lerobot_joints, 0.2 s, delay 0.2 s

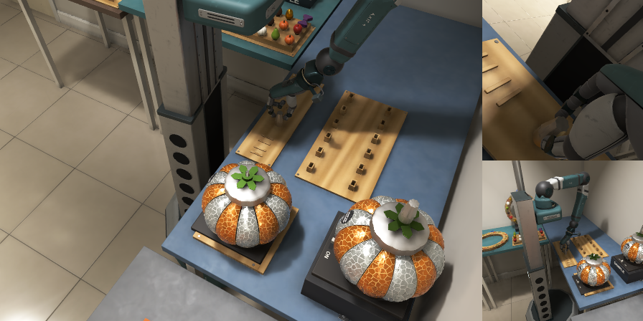R joints -13 79 123 15 -171, 186 8 39, 1 -9 -100, -100 -9 0, 11, tips 15 29 124, 16 66 125, 7 44 74. Torso joints 935. Base. Camera 419 -863 978, -23 56 -79, 92 38 0
{"j1.pos": -12.5, "j2.pos": 79.3, "j3.pos": 122.9, "j4.pos": 15.0, "j5.pos": -171.1, "grip.pos": 12, "thumb_x.pos": 15.4, "thumb_y.pos": 28.7, "thumb_z.pos": 124.4, "index_x.pos": 15.5, "index_y.pos": 66.3, "index_z.pos": 125.4, "middle_x.pos": 6.6, "middle_y.pos": 43.5, "middle_z.pos": 74.2, "t1.pos": 935.5, "forward.pos": 0.0, "left.pos": 0.0, "turn_left.pos": 0.0}

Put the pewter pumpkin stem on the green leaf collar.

{"j1.pos": -12.5, "j2.pos": 79.2, "j3.pos": 122.9, "j4.pos": 15.0, "j5.pos": -171.1, "grip.pos": 4, "thumb_x.pos": 15.5, "thumb_y.pos": 32.4, "thumb_z.pos": 123.7, "index_x.pos": 15.5, "index_y.pos": 62.1, "index_z.pos": 124.6, "middle_x.pos": 6.6, "middle_y.pos": 43.6, "middle_z.pos": 74.3, "t1.pos": 935.5, "forward.pos": 0.0, "left.pos": 0.0, "turn_left.pos": 0.0}
